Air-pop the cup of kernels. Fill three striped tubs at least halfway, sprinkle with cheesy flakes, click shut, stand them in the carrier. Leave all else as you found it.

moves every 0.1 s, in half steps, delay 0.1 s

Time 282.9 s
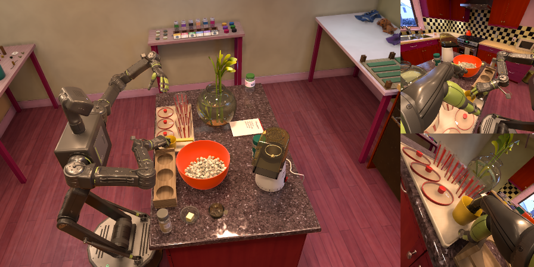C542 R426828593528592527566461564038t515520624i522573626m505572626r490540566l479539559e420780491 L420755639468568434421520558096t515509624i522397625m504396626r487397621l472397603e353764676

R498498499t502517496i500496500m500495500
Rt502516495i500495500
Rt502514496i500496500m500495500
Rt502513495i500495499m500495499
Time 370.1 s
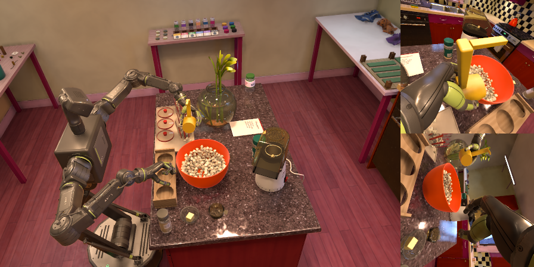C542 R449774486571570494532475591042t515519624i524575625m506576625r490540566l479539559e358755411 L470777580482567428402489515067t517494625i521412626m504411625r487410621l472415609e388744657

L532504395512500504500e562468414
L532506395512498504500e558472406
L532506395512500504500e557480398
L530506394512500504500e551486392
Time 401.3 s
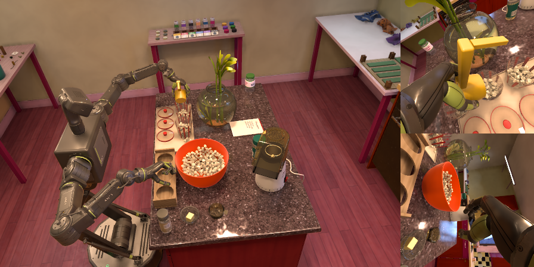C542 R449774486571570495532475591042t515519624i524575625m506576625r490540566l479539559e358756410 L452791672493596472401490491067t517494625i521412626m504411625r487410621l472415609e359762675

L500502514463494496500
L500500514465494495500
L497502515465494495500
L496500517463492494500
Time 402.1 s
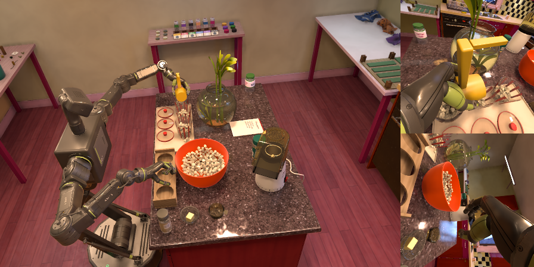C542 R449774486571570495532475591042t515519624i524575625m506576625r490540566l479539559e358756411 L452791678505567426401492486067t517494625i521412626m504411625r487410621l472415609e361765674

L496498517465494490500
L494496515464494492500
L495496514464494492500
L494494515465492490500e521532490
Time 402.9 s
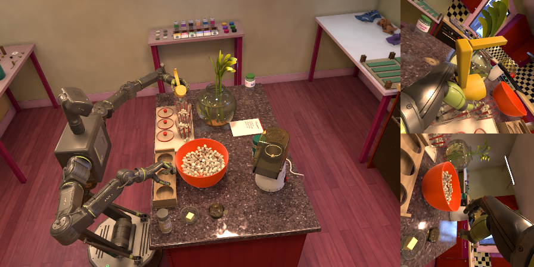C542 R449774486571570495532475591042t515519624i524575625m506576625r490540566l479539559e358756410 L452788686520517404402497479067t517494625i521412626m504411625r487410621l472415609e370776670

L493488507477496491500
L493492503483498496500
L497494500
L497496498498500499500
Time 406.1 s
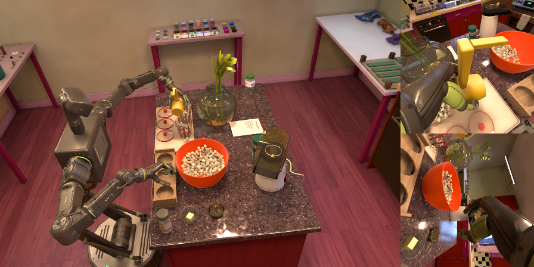C542 R449774486571570494532475591042t515519624i524575625m506576625r490540566l479539559e358756411 L451779622487588455401491510067t517494625i521412626m504411625r487410621l472415609e369769671

L532500395498502503500
L535500395494500501500
L535502398494500501500
L533500396494500501500
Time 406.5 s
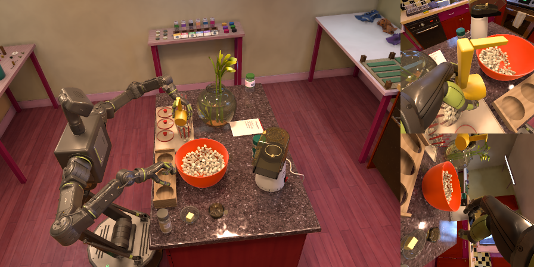C542 R449774485571570494532475591042t515519624i524575625m506576625r490540566l479539559e358756411 L457780599485588455401489512067t517494625i521412626m504411625r487410621l472415609e385771663

L533502396494500501500e563498444
L535502398494500501500e559498441
L535502398496498499500e558498435
L533502396494498501500e558494428
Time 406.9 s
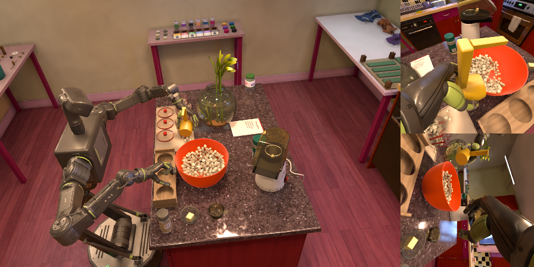C542 R449774485571570495532475591042t515519624i524575625m506576625r490540566l479539559e358755410 L465780576483586452402488513067t517494625i521412626m504411625r487410621l472415609e399771650

L532502398494500501500
L534498399494500501500
L534500399494498501500
L534502399
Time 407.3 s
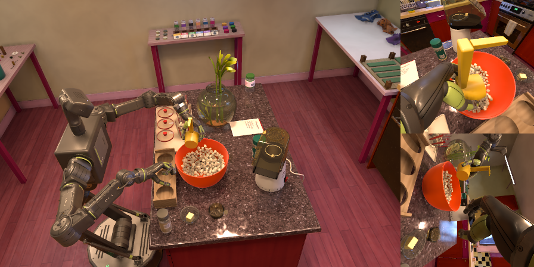C542 R449774485571570495532475591042t515519624i524575625m506576625r490540566l479539559e358756410 L473781553482584449402487513067t517494625i521412626m504411625r487410621l472415609e411770634

L534502399496500499500
L531502407494500501500
L519500442
hold
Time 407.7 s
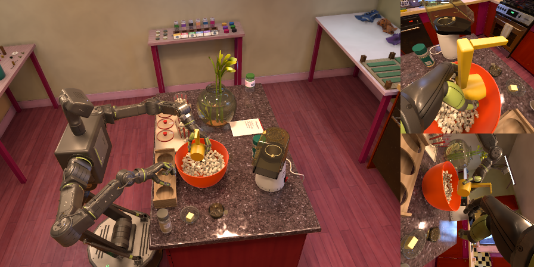C542 R449774485571570495532475591042t515519624i524575625m506576625r490540566l479539559e358756410 L481782531481582447402486513067t517494625i521412626m504411625r487410621l472415609e418768614

hold
hold
hold
L497498500
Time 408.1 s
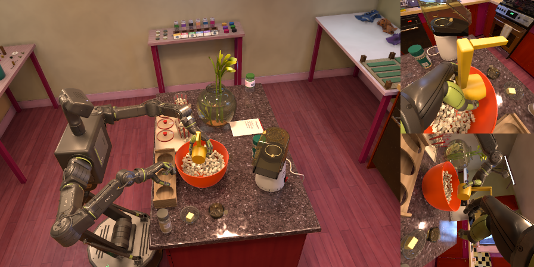C542 R449774485571570495532475591042t515519624i524575625m506576625r490540566l479539559e358756411 L482782529482582446402487513067t517494625i521412626m504411625r487410621l472415609e418768612

hold
L498498503
hold
hold
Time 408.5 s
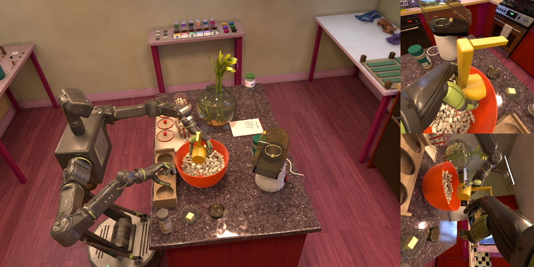C542 R449774485571570495532474591042t515519624i524575625m506576625r490540566l479539559e358756410 L482782528482582446402487513067t517494625i521412626m504411625r487410621l472415609e418768612

hold
hold
hold
L506518475496500502500
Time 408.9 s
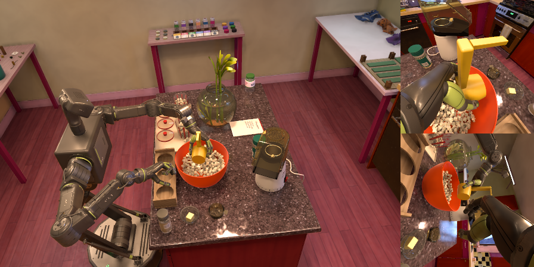C542 R449774485571570495532475591042t515519624i524575625m506576625r490540566l479539559e358756411 L482782529482582446402487513067t517494625i521412626m504411625r487410621l472415609e418768612

L513546453493502507500
L511578459491506513500e503534458
L505594482490506518500
L500592500490506515500
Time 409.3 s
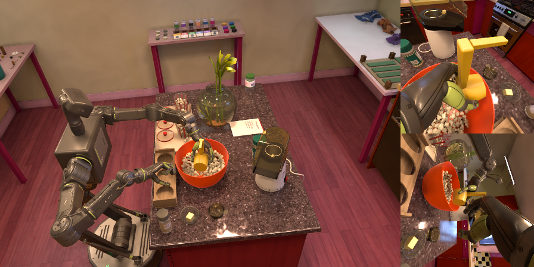C542 R449774485571570495532474591042t515519624i524575625m506576625r490540566l479539559e358756410 L484791521476579443403482516067t517494625i521412626m504411625r487410621l472415609e419773605

L500580507491506513500
L499566512490504510500
L496556512491504509500
L498552520495504507500
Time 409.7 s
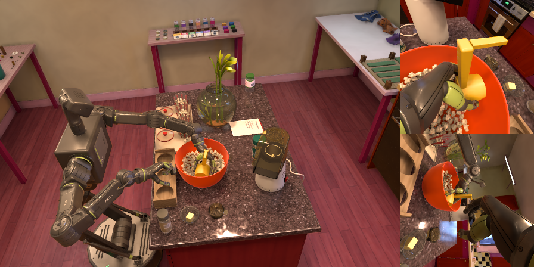C542 R449774485571570495532475591042t515519624i524575625m506576625r490540566l479539559e358756410 L484809521465571439406473522067t517494625i521412626m504411625r487410621l472415609e418783603

L500548524
L500542532502502501500
L500534539507502497500
L498518548515504493500
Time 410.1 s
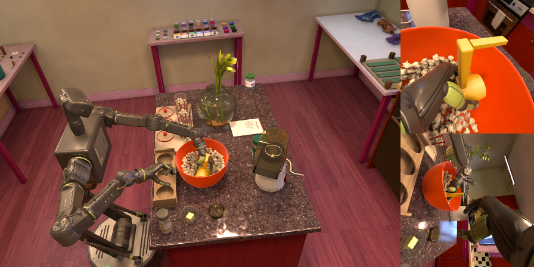C542 R449774485571570495532474591042t515519624i524575625m506576625r490540566l479539559e358756410 L485821526461569439408470524067t517494625i521412626m504411625r487410621l472415609e416788604

L495508553521508490500
L495502555522512496500e505474518
L497502554520514502500
L498498552520516502500
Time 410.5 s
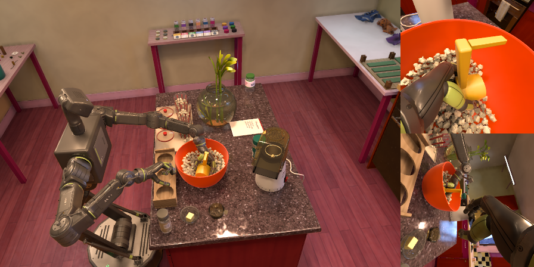C542 R449774485571570495532474591042t515519624i524575625m506576625r490540566l479539559e358756410 L484824537462578451408471526067t517494625i521412626m504411625r487410621l472415609e416787609

L496494548520514499500
L494488540523510492500
L494486533526504484500
L495484521526502477500
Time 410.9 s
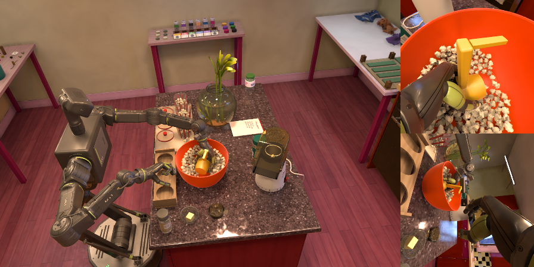C542 R449775485571570495532474591042t515519624i524575625m506576625r490540566l479539559e358756410 L484823547459585468410468530067t517494625i521412626m504411625r487410621l472415609e417782611

L495482514527502472500
L496482509527502472500
L495484507526502474500
L495486504527500475500
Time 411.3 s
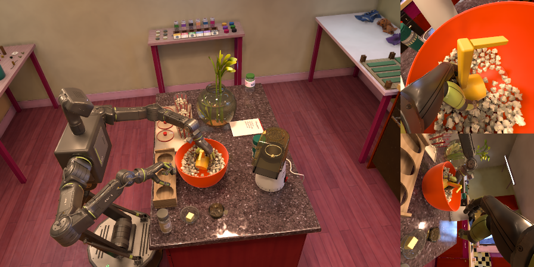C542 R449774485571570495532474591042t515519624i524575625m506576625r490540566l479539559e358756410 L484821552476596487405480525067t517494625i521412626m504411625r487410621l472415609e416779617

L497486505529496479500
L497486505530492485500
L499486504532490489500
L499484504533488491500
